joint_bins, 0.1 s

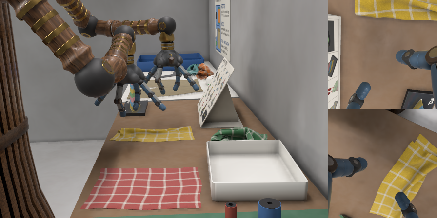R joints 4 35 -84 106 36 -106 20, 374 187 152, 0 0 -100, 35 94 -1, 76, tips 0 -48 179, 146 0 157, 0 48 179, -145 0 159. L joints 88 57 -102 112 55 -92 83, 522 451 174, 0 0 -100, -57 -82 0, 70, tips 0 45 179, 146 0 157, 0 -45 179, -146 0 158. Torso joints 538. Base. Camera 589 -1220 522, -6 97 -26, 100 5 -4

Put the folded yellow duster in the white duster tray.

122 127 134 123 127 128 138 99 128 128 128 128 128 128 128 128 128 128 128 128 128 129 130 128 130 127 127 91 128 128 128 128 128 128 128 128 128 128 128 128 128 128 128 128
